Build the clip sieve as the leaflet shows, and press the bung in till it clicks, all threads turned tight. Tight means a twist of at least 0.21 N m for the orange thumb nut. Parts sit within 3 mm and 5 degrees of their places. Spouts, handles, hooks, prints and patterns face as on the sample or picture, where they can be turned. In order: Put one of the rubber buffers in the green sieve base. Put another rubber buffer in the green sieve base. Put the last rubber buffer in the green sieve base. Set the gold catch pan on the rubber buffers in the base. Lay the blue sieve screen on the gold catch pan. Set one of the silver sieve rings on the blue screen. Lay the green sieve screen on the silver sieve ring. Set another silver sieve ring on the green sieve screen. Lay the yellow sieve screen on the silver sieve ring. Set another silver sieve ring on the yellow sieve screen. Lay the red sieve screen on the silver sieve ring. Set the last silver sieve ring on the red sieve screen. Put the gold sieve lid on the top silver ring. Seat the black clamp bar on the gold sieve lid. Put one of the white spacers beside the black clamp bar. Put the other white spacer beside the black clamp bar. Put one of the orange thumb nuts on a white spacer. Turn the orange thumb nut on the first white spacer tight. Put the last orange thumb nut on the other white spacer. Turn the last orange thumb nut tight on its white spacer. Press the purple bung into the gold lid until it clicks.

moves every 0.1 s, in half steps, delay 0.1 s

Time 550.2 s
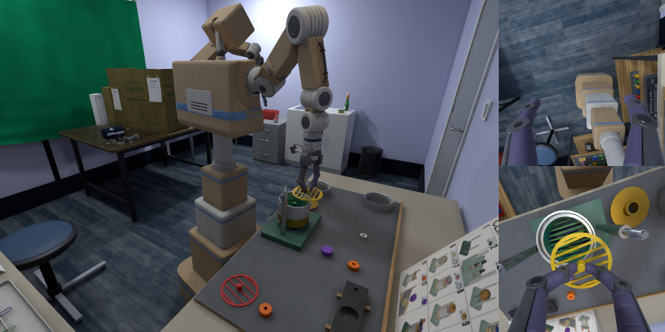C522 R548600445501600500579499561008t500486645i500511646e537475450 L510558652500600500572500430126t500575646i500426647e455474652

R462504504500508502500e516506503
R484510501e520512499
R494508500e518512497
Re510506499
R496498498
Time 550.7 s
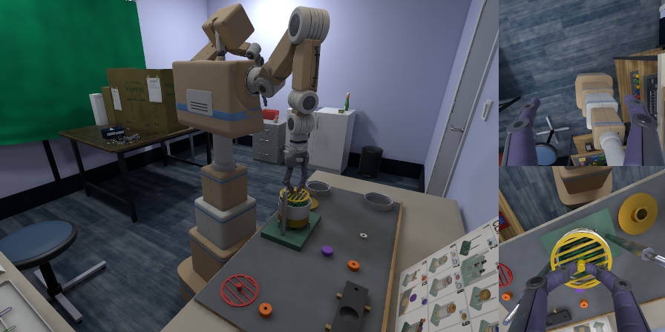C522 R540602446500600500584500555008t500486645i500511646e540476450 L510558652500600500572500430126t500575646i500426647e455474652

hold
hold
hold
hold
R498500500
hold
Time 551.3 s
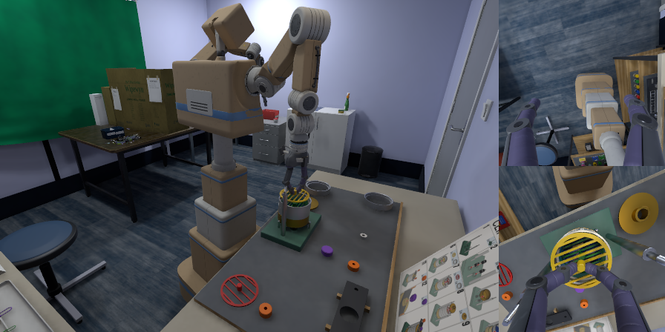C522 R539603446500600500584500555008t500486645i500511646e540476450 L510558652500600500572500430126t500575646i500426647e455475652

R498498498
hold
Rt500513495i500483493
R498500500
R498510500500502500500
